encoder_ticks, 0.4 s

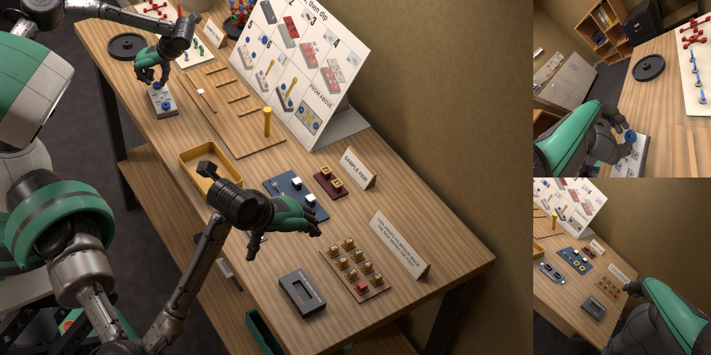R joints -47 77 106 112 95 -99 10, 365 -472 262, 0 0 -100, 100 0 0, 96, tips 15 -12 123, 21 106 124, 4 106 125, -13 107 122, -28 104 102. L joints 125 32 -121 83 101 -111 162, 530 254 52, -1 0 -100, 50 -87 -1, 20, tips 15 -29 124, 24 -64 126, 6 -64 126, -10 -40 66, -21 -39 60. Torso joints 180. Base. Camera -129 -1064 1292, 41 52 -75, 79 -61 1
1513,2927,3253,3321,3129,923,2159,96,15,-12,123,21,106,124,4,106,125,-13,107,122,-28,104,102,3467,2408,672,2989,3199,785,3891,20,15,-29,124,24,-64,126,6,-64,126,-10,-40,66,-21,-39,60,180,0,0,2048

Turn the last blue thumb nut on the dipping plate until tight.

1513,2927,3253,3321,3129,923,2159,96,15,-12,123,21,106,124,4,106,125,-13,107,122,-28,104,102,3460,2408,671,2989,3196,790,3893,8,16,-36,123,23,-57,125,6,-57,124,-10,-40,65,-21,-39,59,180,0,0,2048
